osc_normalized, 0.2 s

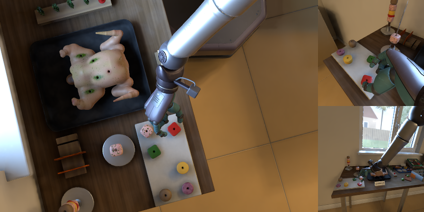R 589 293 68, 6 57 -82, 100 -9 0, 27, tips 15 18 124, 15 76 125, 6 43 75, -10 40 66, -21 39 60. Camera 667 311 1333, -7 -7 -99, -69 72 0

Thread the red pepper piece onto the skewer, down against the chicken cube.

[-0.002, 0.003, -0.003, 0.000, 0.000, 0.000, 0.44, 0.000, 0.000, 0.000, 0.000, 0.000, 0.000, 0.000, 0.000, 0.000, 0.000, 0.000, 0.000, 0.000, 0.000, 0.000]
